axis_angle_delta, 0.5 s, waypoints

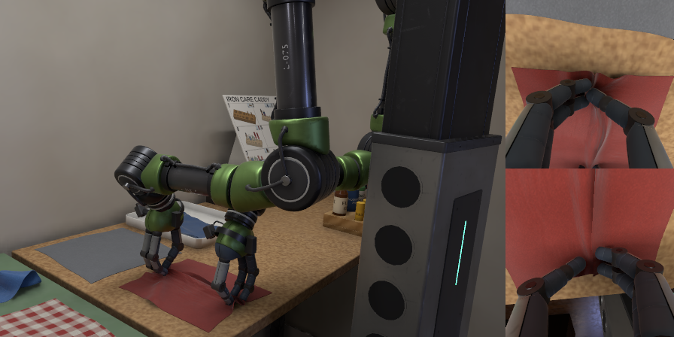R 162 188 815, 0 -4 -100, 14 -99 4, 12, tips 0 -14 143, 12 15 145, -12 16 145. L 349 227 820, 0 1 -100, 13 -99 -1, 0, tips 0 5 142, 12 -7 145, -12 -7 144. Base. Camera -419 752 1226, 69 -70 -19, -71 -71 6

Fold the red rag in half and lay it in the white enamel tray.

right position: 0.0 -0.2 -0.4; rotation: -0.99 0.09 0.04 0.2; gripper: 0.0; thumb: 0.0 1.7 -0.7; index: 0.0 -1.5 -0.4; middle: 0.0 -1.6 -0.5
left position: 0.0 0.0 0.0; rotation: -0.81 0.58 -0.12 0.1; gripper: 0.0; thumb: 0.0 -1.2 -0.6; index: 0.0 1.1 -0.5; middle: 0.0 1.0 -0.5
base: 0.0 0.0 0.0
